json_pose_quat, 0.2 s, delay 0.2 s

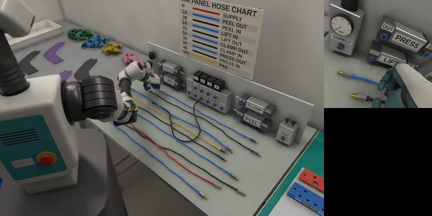R 622 -396 31, 20 7 -98, 33 -94 0, 7, tips 17 31 106, 18 63 107, 7 44 74, -10 41 66, -21 39 60. Base. Camera -573 -279 854, 77 -11 -63, -19 -98 -7
{"arm": {"position": [0.622, -0.396, 0.031], "rotation": [0.016, -0.981, -0.166, -0.102], "gripper": 0.007, "thumb": [0.017, 0.031, 0.106], "index": [0.018, 0.063, 0.107], "middle": [0.007, 0.044, 0.074], "ring": [-0.010, 0.041, 0.066], "little": [-0.021, 0.039, 0.060]}, "base": [0.000, 0.000, 0.000]}

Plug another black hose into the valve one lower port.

{"arm": {"position": [0.627, -0.397, 0.024], "rotation": [0.021, -0.975, -0.197, -0.100], "thumb": [0.018, 0.031, 0.106], "middle": [0.007, 0.044, 0.073], "little": [-0.021, 0.039, 0.059]}}
